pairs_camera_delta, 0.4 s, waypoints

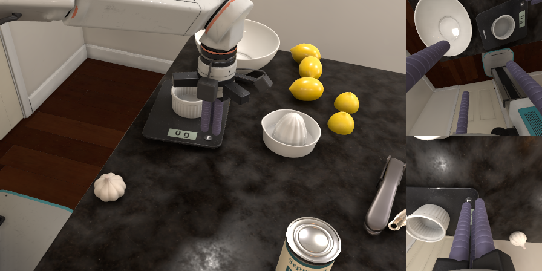R 17 -19 841, -5 75 66, 62 54 -57, 11. L -7 -366 878, -6 75 66, -28 62 -73, 116. Camera 602, 6 -75 -66

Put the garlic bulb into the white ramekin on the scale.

R: position x=-55 y=+7 z=-49 rotation rx=+0.2 ry=+0.0 rz=+0.0 grip=+78 | L: position x=-1 y=+0 z=-1 rotation rx=+0.0 ry=+0.1 rz=-0.1
